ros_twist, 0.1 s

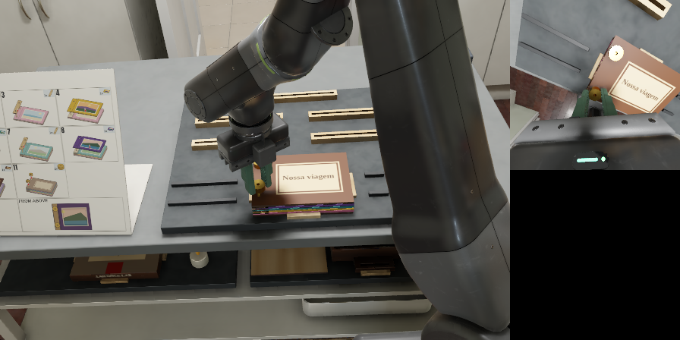R 424 255 964, -1 0 -100, 49 -87 0, 22. Base. Camera -198 222 1586, 72 4 -69, -2 -100 -8

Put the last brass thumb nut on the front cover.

twist: {linear: {x: -0.001, y: 0.000, z: -0.013}, angular: {x: 0.00, y: 0.00, z: 0.00}}
gripper: {position: 0.000}
cmd_vel: {linear: {x: 0.000, y: 0.000}, angular: {z: 0.00}}
